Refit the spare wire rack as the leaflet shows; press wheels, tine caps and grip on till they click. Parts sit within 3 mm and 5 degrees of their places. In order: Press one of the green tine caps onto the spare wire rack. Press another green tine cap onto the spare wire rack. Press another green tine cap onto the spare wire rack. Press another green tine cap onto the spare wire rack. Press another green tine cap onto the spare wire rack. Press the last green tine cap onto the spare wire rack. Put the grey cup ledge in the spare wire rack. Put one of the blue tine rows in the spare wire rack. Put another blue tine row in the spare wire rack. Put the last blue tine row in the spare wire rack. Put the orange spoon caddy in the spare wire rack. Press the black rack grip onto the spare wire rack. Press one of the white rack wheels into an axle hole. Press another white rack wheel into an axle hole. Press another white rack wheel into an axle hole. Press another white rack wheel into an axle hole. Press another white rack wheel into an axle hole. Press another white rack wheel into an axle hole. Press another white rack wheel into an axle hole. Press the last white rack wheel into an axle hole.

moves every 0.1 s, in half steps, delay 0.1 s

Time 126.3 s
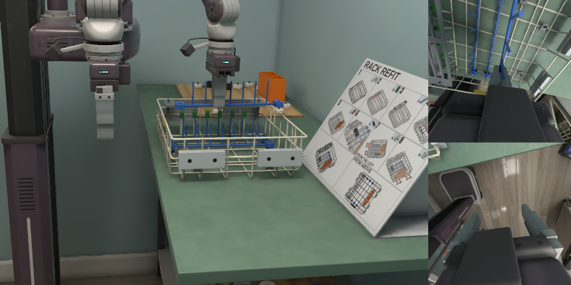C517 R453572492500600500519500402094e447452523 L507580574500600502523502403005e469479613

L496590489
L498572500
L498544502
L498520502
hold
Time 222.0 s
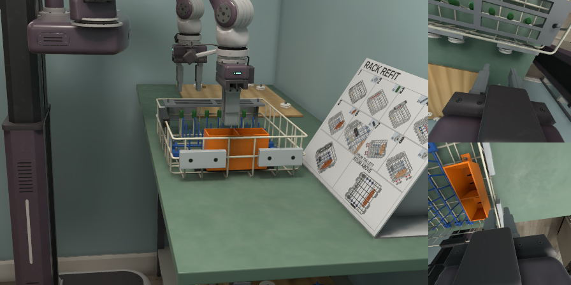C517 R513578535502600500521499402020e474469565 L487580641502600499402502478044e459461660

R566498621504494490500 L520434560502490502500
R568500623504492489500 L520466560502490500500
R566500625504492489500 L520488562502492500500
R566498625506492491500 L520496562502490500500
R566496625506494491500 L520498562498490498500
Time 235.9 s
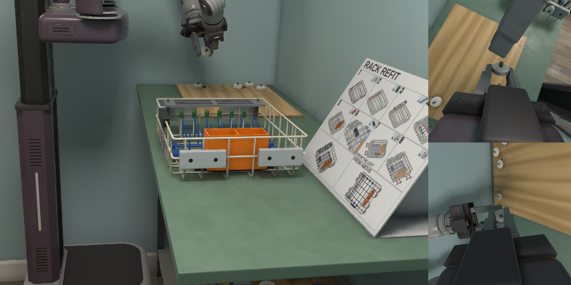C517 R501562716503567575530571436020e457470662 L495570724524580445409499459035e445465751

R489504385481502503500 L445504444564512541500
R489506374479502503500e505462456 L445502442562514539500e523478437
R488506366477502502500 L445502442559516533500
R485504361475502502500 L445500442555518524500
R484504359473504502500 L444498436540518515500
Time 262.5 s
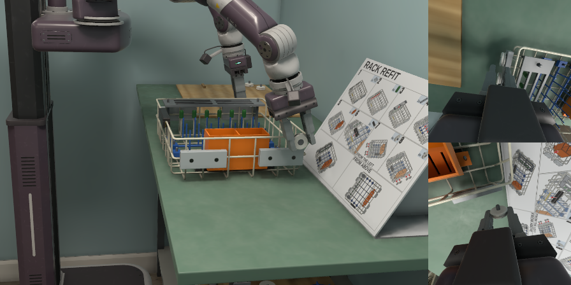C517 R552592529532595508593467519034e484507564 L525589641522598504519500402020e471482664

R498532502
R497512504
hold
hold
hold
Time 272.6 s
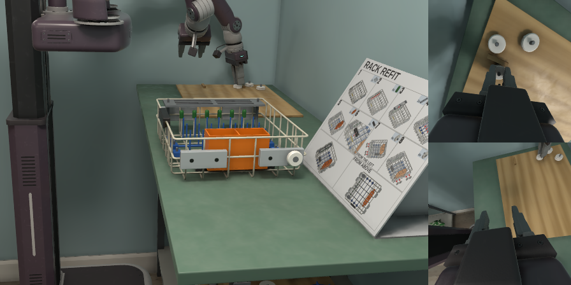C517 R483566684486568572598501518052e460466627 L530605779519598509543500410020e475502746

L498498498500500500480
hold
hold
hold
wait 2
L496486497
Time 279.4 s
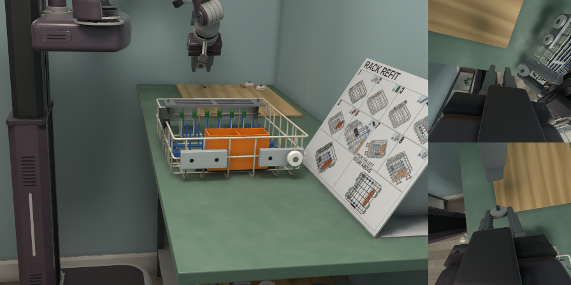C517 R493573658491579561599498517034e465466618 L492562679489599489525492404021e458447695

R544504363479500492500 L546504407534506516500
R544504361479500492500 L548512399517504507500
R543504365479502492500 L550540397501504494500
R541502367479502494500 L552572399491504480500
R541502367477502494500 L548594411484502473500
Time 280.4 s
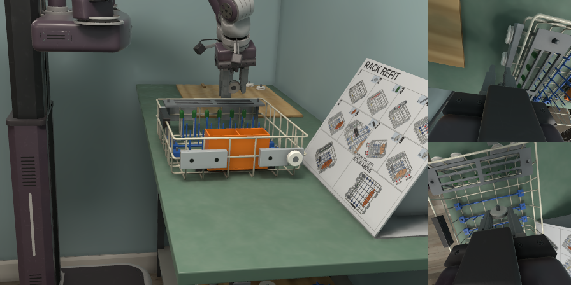C517 R517574589504594533598490517034e472467591 L513588639500600501520501402021e472480664

R541498365479502492500
R543498365479502492500
R543500365479502492500
R543502365479502492500
R543514367477502490500e524552443 Le500502500
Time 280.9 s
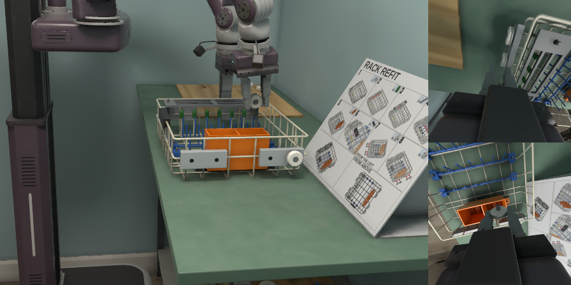C517 R529574554510598517598487518034e476475577 L513589639500600500520500402021e472481664

R540534373479502490500e524568443
R532564396483502491500
R523588425487502494500
R513596460
R504590487494500497500 Le505494497
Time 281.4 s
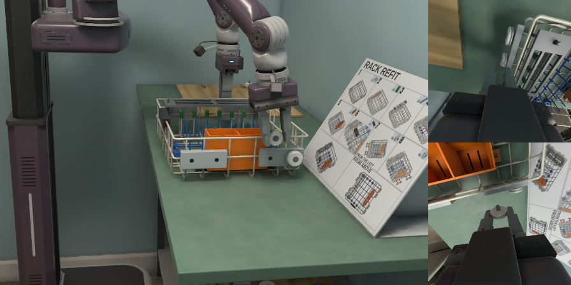C517 R538590527515599505597484519034e482495564 L513589639500600500520500402021e472481664

R500564500
R498532502
R497510504
hold
hold
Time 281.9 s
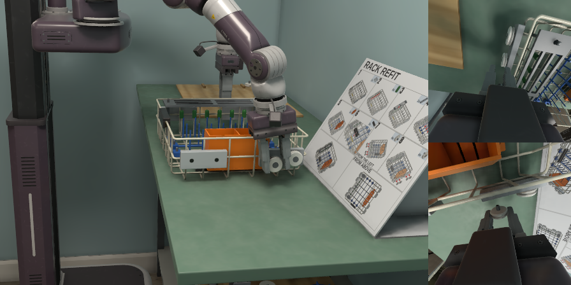C517 R538602526516599503597484519034e483508562 L513589639500600500520500402021e472481664

Le505494497
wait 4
R495496503 L497498504
R495496505 Le505492497
hold
R497496504
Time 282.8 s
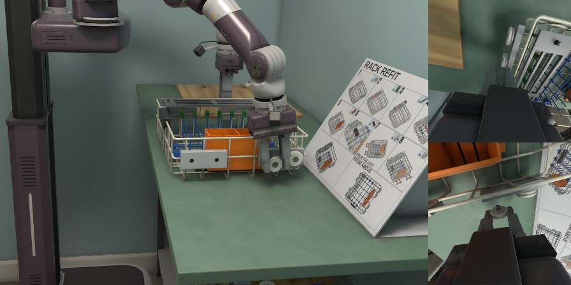C517 R538602527516599503597484519034e483507563 L513589639500600500520500402021e472481665

hold
hold
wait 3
R496498513 L499498494
R496498526500500498500 L500498486500500498500
R496496526 L500498488
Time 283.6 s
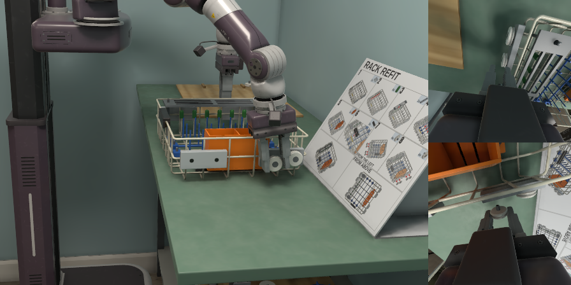C517 R538602527516599503597484519034e484506563 L513589639500600500520500402021e472481664

R494496521
R493496519 L498498500
R494496521 L498498498
R494498523 L499498496
R494496521502498500500 L499498492
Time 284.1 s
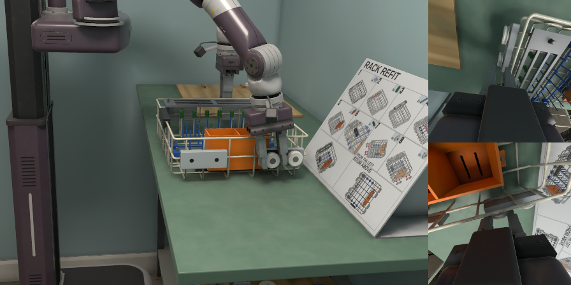C517 R537602533517599503597483519034e483502566 L514589637501600501520501402020e472482663

R495498519 L500498490
hold
hold
hold
R496498511 L499498494
R497498506 L498498500
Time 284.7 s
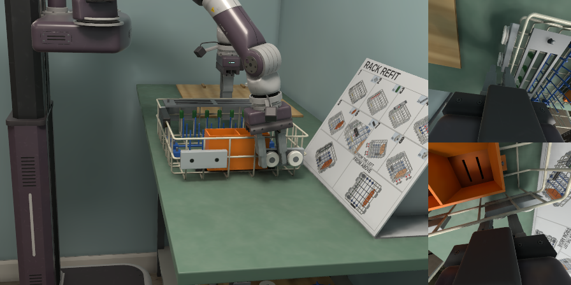C517 R537601534517598502596483520034e483501566 L514589637500600502520502402018e472482663

R498496498 L497498504
R499496494 L497498506
R499496492
L497498504
hold
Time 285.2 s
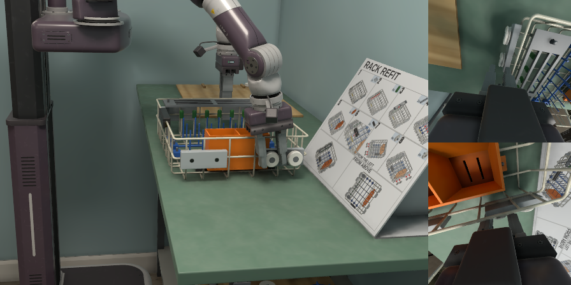C517 R537602534517599504597483520034e484503566 L513589638501600501520500402021e472481663

hold
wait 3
L498500498
hold
hold
hold
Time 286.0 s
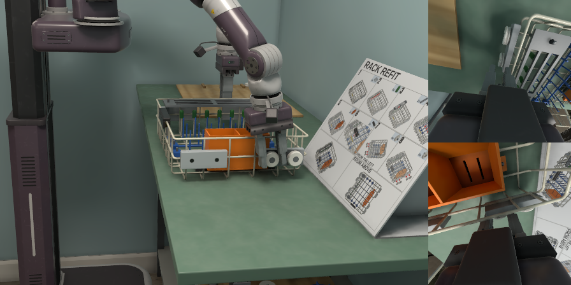C517 R537602534516599504597483520034e484503565 L514589637501600501520500402021e472482663

R499496492498502500510
R499496492498502500509
hold
hold
hold
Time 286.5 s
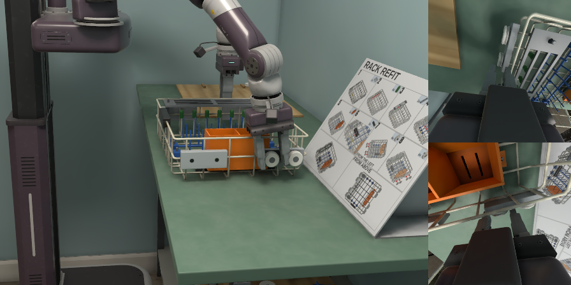C517 R537602532517599504597483519043e483503565 L514589637501600501520501402020e472482663

hold
hold
hold
R499496494 L496498510
R500488488 L498498522
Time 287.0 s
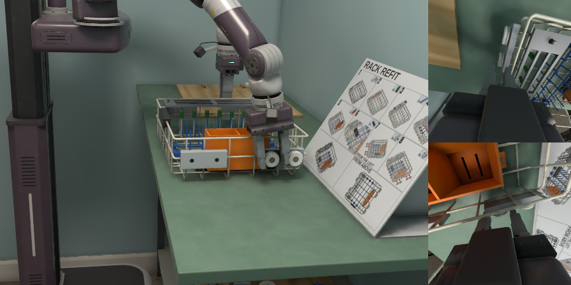C517 R537601532517599504597483519043e484503565 L514589637501600501520500402021e472482663

R497464491 L504496545500498498500
R496434501 L510496571501496494500
R488398524502500500500 L519498603501496492500
R479376551508498503500 L523498626501494492500
R469378586513498506500 L525498636501494492500
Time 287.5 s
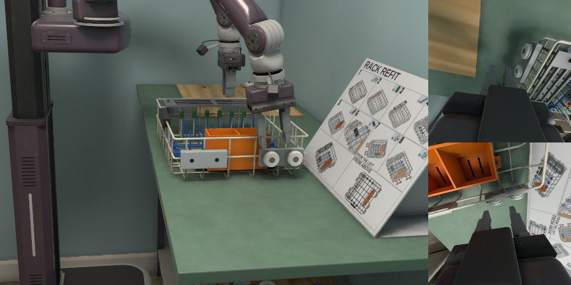C517 R536586533517598504597483519043e482492566 L517589655505600501522500403021e474477671

R458402615517498509509 L525498638504494490500
R453438632521498510500 L525498638504494490500
R452470636523498510500 L525496636504494490500
R452490638523498510500 L527498637504494490500
R450496638523498510500 L527498637506492491500
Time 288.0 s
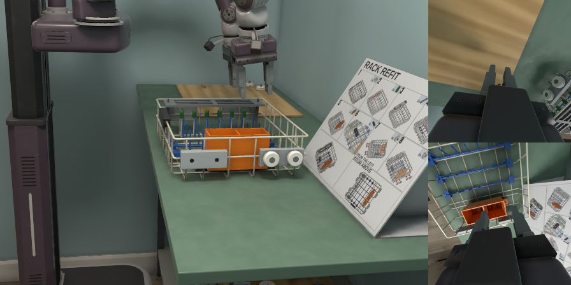C517 R526568564510598519597486518052e475468580 L523589691512599503528499404021e478473692

R450498640523498510500 L527498637506492491500
R450498638521498508500 L527496637504494490500
R450496638521498508500 L527496639504494489500
R450496638523498508500 L527498639506494489500
R450496638523498510500 L527498639506494491500
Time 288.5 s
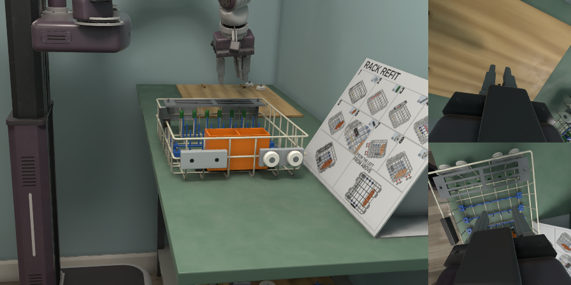C517 R513568599503594535598491517052e470460593 L530589727520598506533499406021e479475714

R452496638523498510500 L527498637504492490500
R452496638523498508500 L529496639504492490500
R450496636523498508500 L527498639506494491500
R448494635523498508500 L527496637506494489500
R448494635523498508500 L528498635506494489500
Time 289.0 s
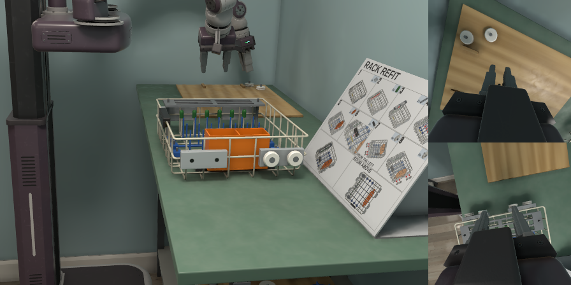C517 R501567634495586551598495517052e467458606 L537589763527596510538499408021e477483734

R450494636523498508500 L525504624506494491500
R451494634523500508500 L521516605505494493500
R451494634523500508500 L515536567503496494500
R451492630523498508500 L506550534
R458492613521498508500 L502538511
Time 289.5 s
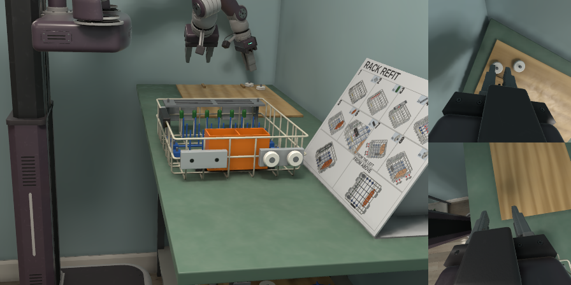C517 R488567669489575565598500517052e463461620 L542594789531594514542499409021e475501748

R465494587517500505500 L502516500
R477496551
R488496520506500501500
hold
R498498500
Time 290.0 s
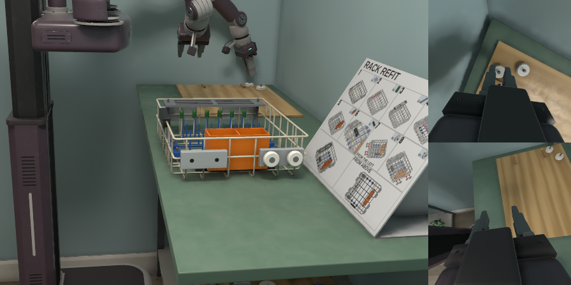C517 R482566685486569571598501518052e461464629 L543598790532594515542500409021e475508748

hold
hold
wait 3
R499500496 L497496495
R499500494
R499500494 L499496496
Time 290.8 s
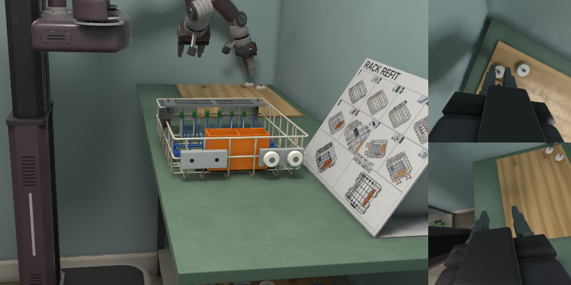C517 R482566685486569571598502518052e461465629 L543598790532594515542500409021e475507748

hold
hold
L498500498
L498514498
L497528495502500500500
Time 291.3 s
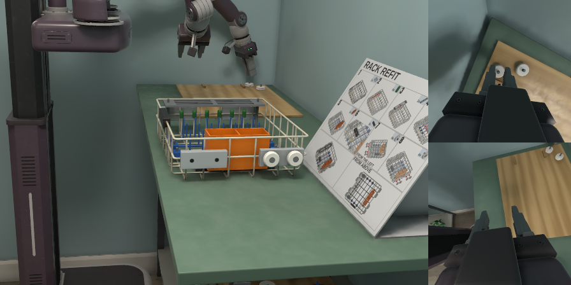C517 R482566685486569571598502518052e461465628 L543598790532594515542500409021e475507748

L497530495
L498522498
L498510498
L498502498
hold
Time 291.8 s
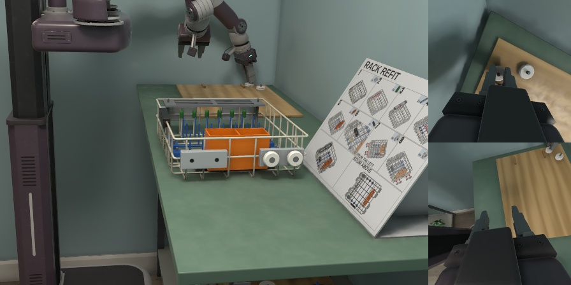C517 R482566685486569571598502518052e461465628 L543605789531594515542500409021e475514748

hold
L496498497500500500480
hold
L498496498
hold
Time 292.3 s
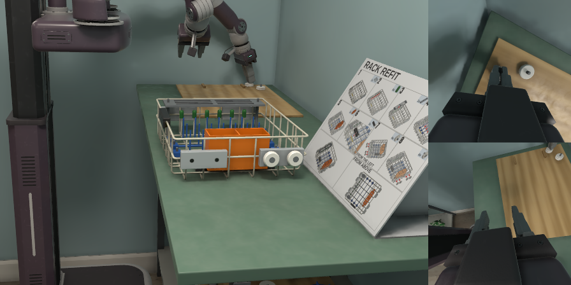C517 R482566685486569571598502518052e461465629 L543605789532594515542500409007e475514748

hold
hold
L496486497
L495470495
L490434486499500504500
L477400470496500510500
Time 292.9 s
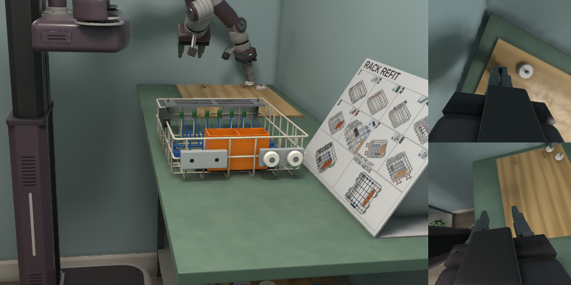C517 R482566685486569571598502518052e461465629 L543602789532594515542500409007e475511748

L454374437490502521500
L429368407484504532500
L416382388483504538500
L411410381484504536500
L413448382487504528500
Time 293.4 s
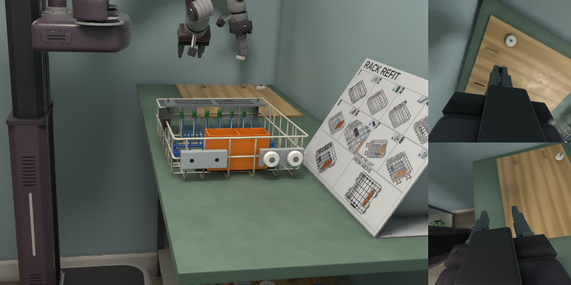C517 R482566685486569571598502518052e461465628 L530573772515599507541501409007e472476740

L415476382491506519500
L414492384
L416496384497504504500
L419498383492504499500
L423498383485506491500
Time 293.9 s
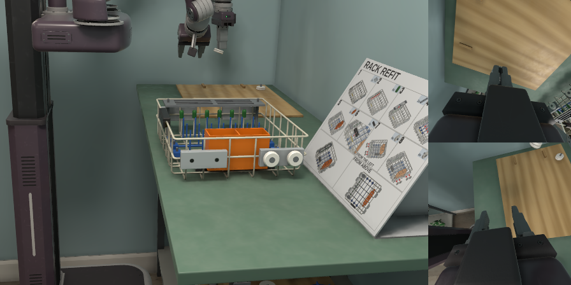C517 R482566685486569571598502518052e462465629 L509567741502600501537501407007e464457724

L436498398474504483500e463464477
L451496417466504476500e464476496
L460494428462504473500
L458494426459502469500
L454490411450502459500
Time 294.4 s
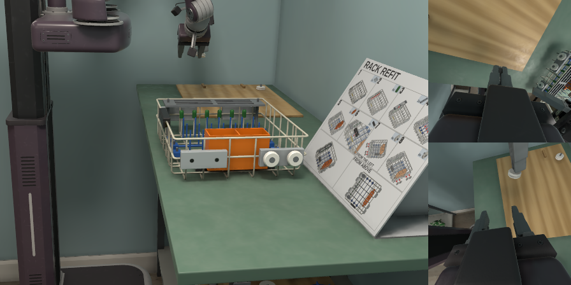C517 R482566685486569571598502518052e462465629 L494566716518596479531474409007e454449719

R496498497 L453488407447502454500
L465488429458502460500
L479492456472502473500
L491496480486502487500
L499498494
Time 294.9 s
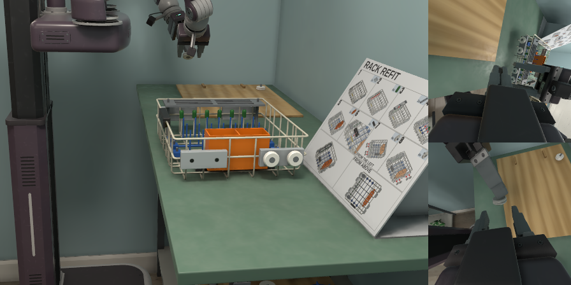C517 R482566684486568572598501518052e462465628 L484564697545572447515435425007e441457720

L500498498498500500500
hold
hold
hold
hold
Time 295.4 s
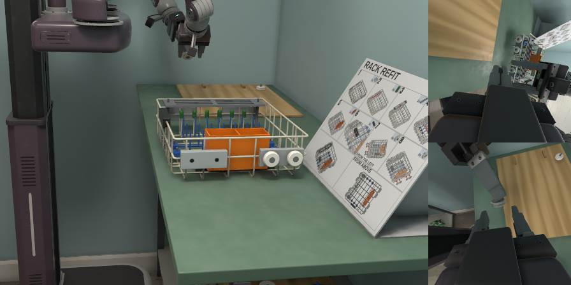C517 R482566685486569571598502518052e462465629 L484564696546570445513433427007e441457720

hold
hold
hold
L498500500
hold
hold
hold
L498498500
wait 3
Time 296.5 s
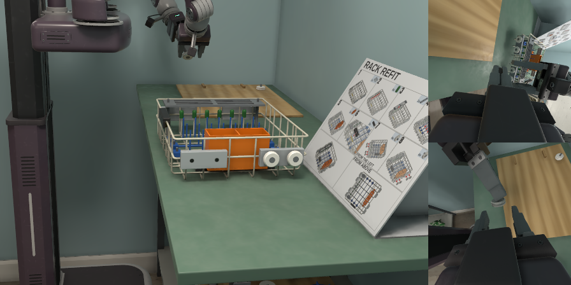C517 R482566685486569571598502518052e462465629 L484564696546570445513433427007e441458720

R494504511
R492512525
R490520533
R492524533
R494518523
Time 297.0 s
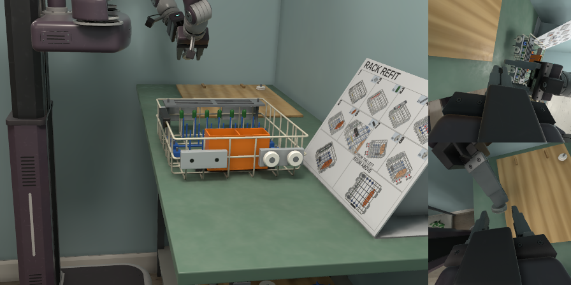C517 R481569690486569571598502518052e462467631 L484564696546570445514433427007e441458720

R496510511
hold
hold
hold
R498498500500500500460
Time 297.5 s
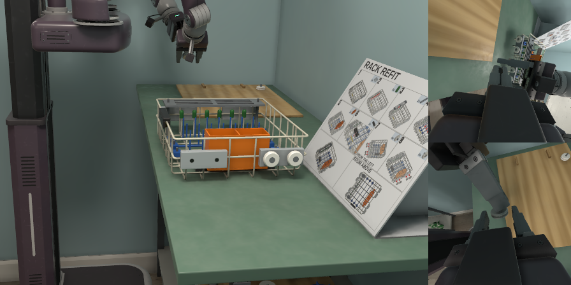C517 R481572692486569571598502518052e462470634 L484564696546570445513433427007e441458720

R498498500500500500460
R498498500500500500460
R498498498500500500490
R498498498500500500490
R498500498500500498490
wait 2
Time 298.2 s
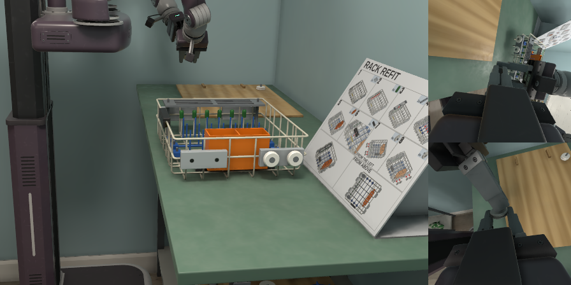C517 R481572692486569571598502518034e462470634 L484564696546570445513433427007e441458720

R498498500500500500500
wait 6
L498498498500500500513
hold
hold
R498498500 L498500500
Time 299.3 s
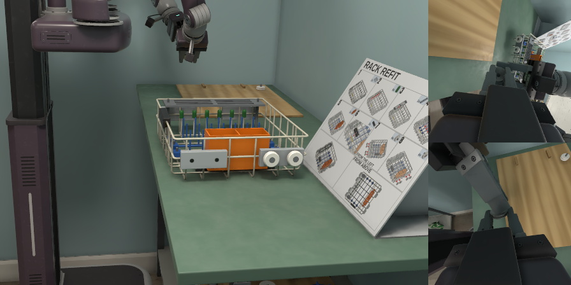C517 R481572692486569571598501518034e462470634 L484564696545570445513433427020e441457720

hold
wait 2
L496486510
R499498494 L495474517502500500500
R503500472496500499500 L496476513509500506500
R507500444492500499500 L495486495518500515500
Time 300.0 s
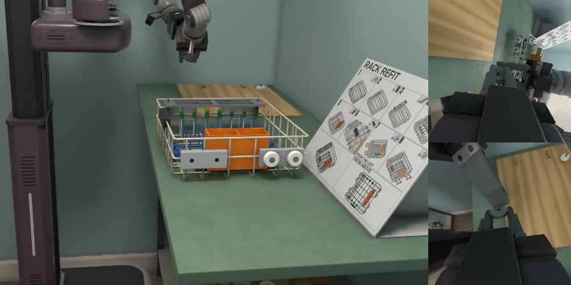C517 R481572692486569571598501518034e462470634 L483562699545570445514434427020e439455721

R514502409488500498500 L494498466535502530500
R516504385484500497500 L493504446552504541500
R513504401486498498500 L496502451547504534500
R507502434490498498500 L499500467531502522500
R504502456492500499500 L499502482520500516500
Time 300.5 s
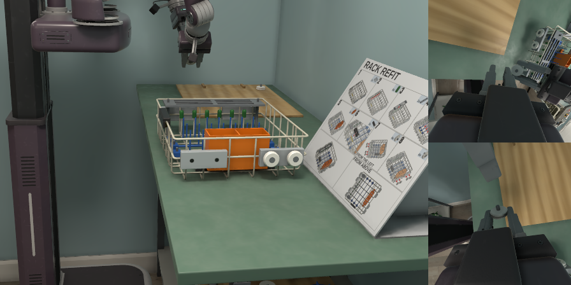C517 R484572671488575565598501518034e463466624 L483561691524593471525465410020e442444706

R502502462492500499500 L499500484518500515500
R505500460492500499500 L497498479518502515500
R505500456492500499500 L498500473518502515500
R506502440492500499500 L500502465518502515500
R510502404486498498500 L501500447522502514500
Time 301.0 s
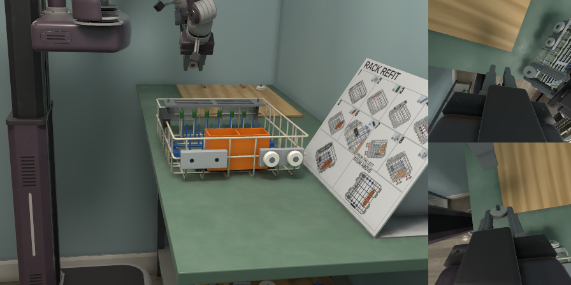C517 R486572660489579560598501518034e464464619 L483562685509599488527486405020e452440696

R516502373482498497500e513482447 L504498432520502512500e504508462
R516504359478500498500 L506498420511504506500e504516442
R516504359478500498500 L509498414504504503500e503516448
R518504359478500498500 L509498414500504500500
R518504359476498498500 L508502416498504500500
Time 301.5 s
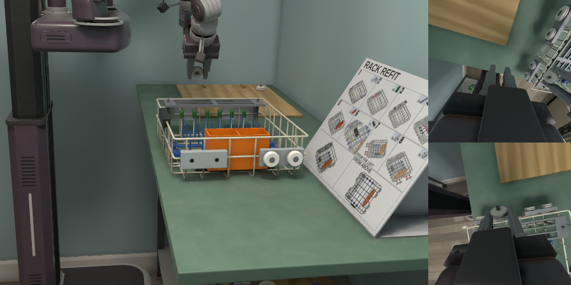C517 R491573629490586549598500518034e466460605 L485562667501600502525501403020e453444682

R518502361476498496500 L508510416498504500500
R516500361476500496500 L508530416498504502500
R516500361478500498500 L508562416
R516502359478500498500 L507588424498502500500
R518502359478500498500 L504598440496502499500
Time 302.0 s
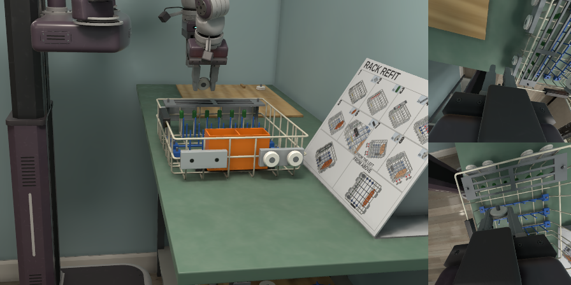C517 R496573593493594534598500519034e467460590 L488569644500600502521502402020e456454667

R518500361478498496500 L503590460496502499500
R517498363476498496500 L501562482
R516498361476500496500 L499534496
R516498361478500496500 L498512502
R518506361478500496500
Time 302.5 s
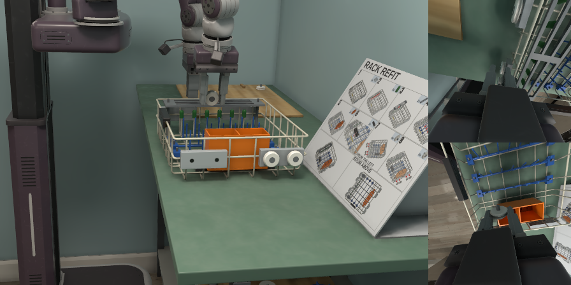C517 R502574556496598517598501519034e468465576 L489588634500600502520502402020e462471657

R517526363478500496500
R515554379480500497500
R511580411485500495500
R507594446489500496500
R502596476
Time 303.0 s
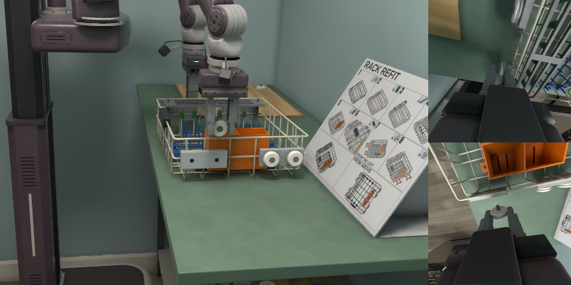C517 R507584524499600503598501520034e471482562 L489589634500600501520501402020e462471657

R499578496 L497498504
R498546502
R499518504
R497504504
hold
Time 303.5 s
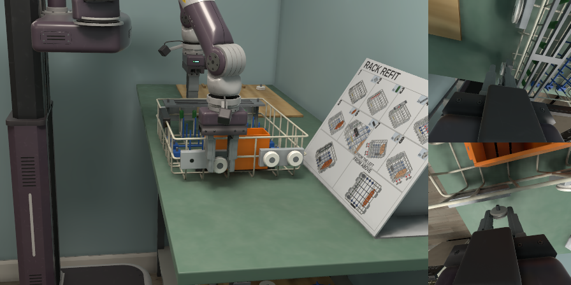C517 R507601520500600500598500520034e474495558 L489589634500600501520501402020e462471657

R498498502
hold
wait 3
L497498504
R497496504 L497498506
hold
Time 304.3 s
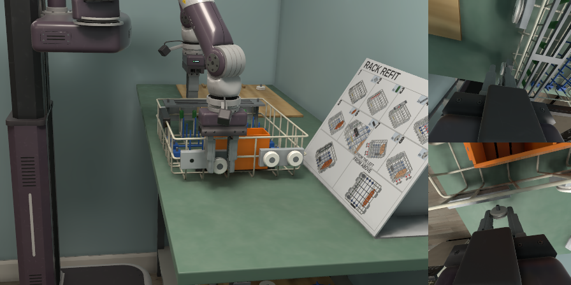C517 R507601521500600500598500520034e474495558 L489589635500600501520501402020e462471657

hold
hold
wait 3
R497496516502498500500 L497498491
R496496526 L499498484
R496496526 L501498484
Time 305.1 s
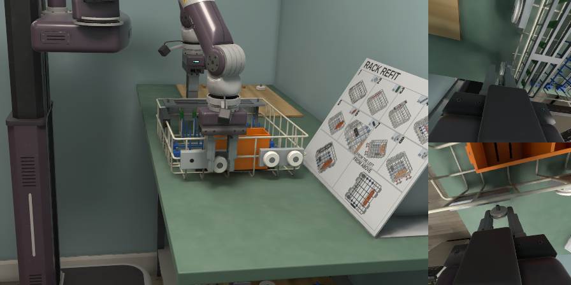C517 R507601523500600500598500521034e474495559 L489589633500600501520501402020e462471657

R495498519 L500500490
R495498519 L499500496498500498500
R495498519 L498498498
R494498523 L499498494
R495498519 L500498490
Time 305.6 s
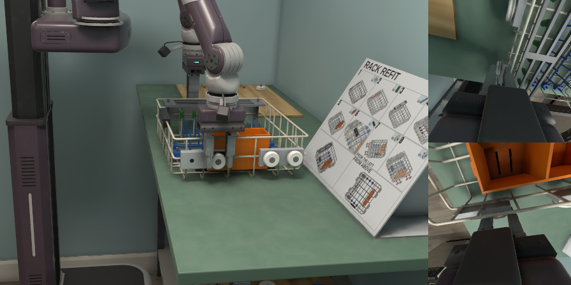C517 R506601527500600500598500521034e474492561 L489589631501600501520501402019e462472655

R495498519504500501500 L500498490
R494498521
hold
R495498517
R496498511 L499498494
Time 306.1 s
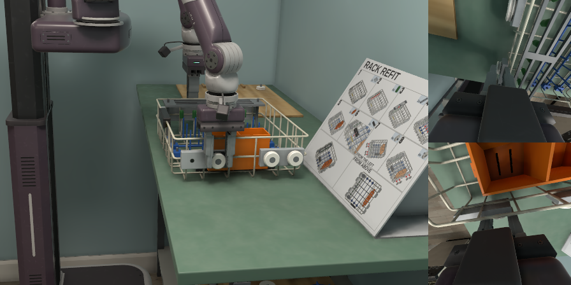C517 R506601528500600499598500521034e474491562 L489589631501600502520502402017e462472655

R497498506 L498498498
R498496500 L498498502
R499496494 L497498506
L497498506
hold
